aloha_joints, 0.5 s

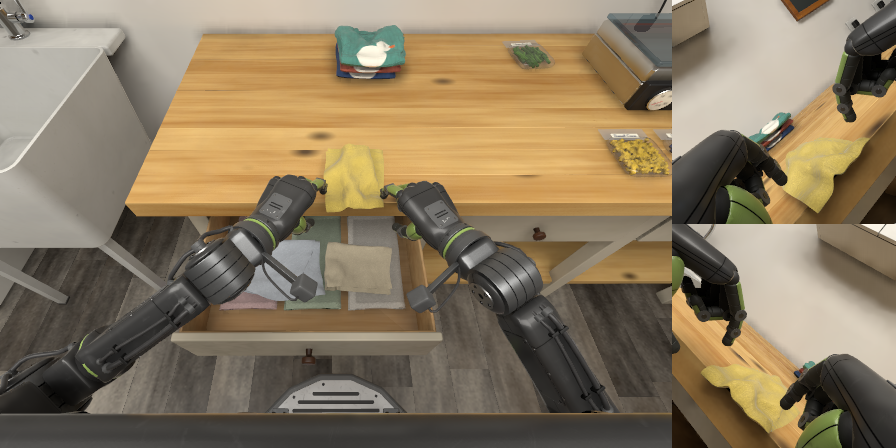R joints -6 27 -18 136 16 -44 9, 431 -99 874, 55 29 -79, 69 38 62, 30, tips 15 16 124, 15 78 126, 7 44 74, -10 40 67, -22 39 59. L joints 15 33 -46 133 -6 -53 41, 440 35 876, 52 -28 -81, -71 37 -59, 29, tips 15 -16 124, 15 -78 125, 6 -43 74, -10 -40 66, -21 -39 60. Torso joints 370. Base. Head 0 56. Camera 103 0 1327, 55 0 -83, 0 -100 0
[0.265, 0.574, -0.798, 2.322, -0.108, -0.927, 0.712, 0.31, 0.015, -0.016, 0.124, 0.015, -0.078, 0.125, 0.006, -0.043, 0.074, -0.010, -0.040, 0.066, -0.021, -0.039, 0.060, -0.103, 0.464, -0.314, 2.372, 0.272, -0.759, 0.159, 0.31, 0.015, 0.016, 0.124, 0.015, 0.078, 0.126, 0.007, 0.044, 0.074, -0.010, 0.040, 0.067, -0.022, 0.039, 0.059, 0.370, 0.000, 0.000, 0.000, -0.001, 0.976]

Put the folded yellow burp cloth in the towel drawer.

[0.210, 0.455, -0.834, 2.187, -0.280, -0.802, 0.732, 0.31, 0.015, -0.016, 0.124, 0.015, -0.078, 0.125, 0.006, -0.043, 0.074, -0.010, -0.040, 0.065, -0.021, -0.039, 0.060, -0.067, 0.381, -0.377, 2.260, 0.212, -0.691, 0.130, 0.31, 0.015, 0.016, 0.124, 0.015, 0.078, 0.126, 0.007, 0.044, 0.074, -0.010, 0.039, 0.066, -0.021, 0.039, 0.059, 0.370, 0.000, 0.000, 0.000, 0.000, 0.977]
